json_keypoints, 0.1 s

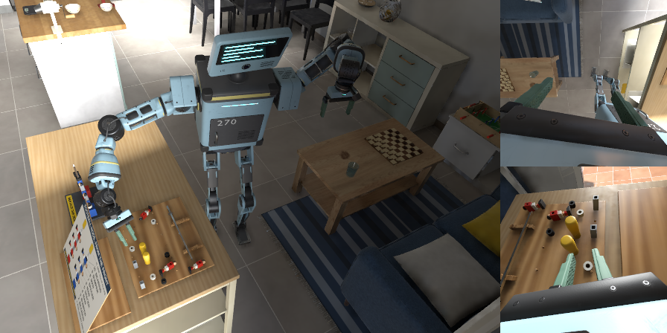R 511 -547 80, 64 35 -68, 49 -87 1, 32. L 334 367 513, 0 0 -100, 0 -100 0, 110. Base. Camera 1423 -359 1403, -67 23 -71, 25 97 8
{"right": {"points": [434.3, -589.7, 161.8, 498.4, -524.6, 79.8, 523.8, -570.0, 80.2]}, "left": {"points": [333.9, 366.7, 633.1, 333.7, 301.7, 513.1, 333.7, 431.7, 513.0]}, "base": [0.0, 0.0, 0.000]}

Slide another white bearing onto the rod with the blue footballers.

{"right": {"points": [434.1, -589.6, 138.2, 498.1, -524.4, 56.1, 523.5, -569.8, 56.4]}, "left": {"points": [333.9, 366.6, 633.0, 333.8, 301.6, 513.0, 333.7, 431.6, 513.0]}, "base": [-0.1, 0.2, 0.000]}
